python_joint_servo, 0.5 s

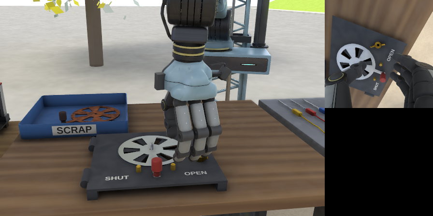R joints 5 52 8 66 -10 67 -31, 885 -27 91, -7 -5 -100, 81 57 -9, 75, tips 0 -47 176, 30 44 178, 0 52 178, -30 44 178. Torso joints 474. Base. Camera 1480 49 372, -93 -18 -33, -20 98 0
arm.servo_j([0.095, 0.899, 0.148, 1.160, -0.181, 1.165, -0.533])
arm.gripper.move(0.075)
arm.move_thumb(0.000, -0.047, 0.176)
arm.move_index(0.030, 0.044, 0.178)
arm.move_middle(0.000, 0.052, 0.178)
arm.move_ring(-0.030, 0.044, 0.178)
torso.move(0.474)
base.move(0.000, 0.000, 0.000)

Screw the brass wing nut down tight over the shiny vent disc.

arm.servo_j([0.130, 0.791, 0.228, 1.399, -0.194, 0.969, -0.706])
arm.gripper.move(0.070)
arm.move_thumb(0.000, -0.048, 0.176)
arm.move_middle(0.000, 0.046, 0.178)
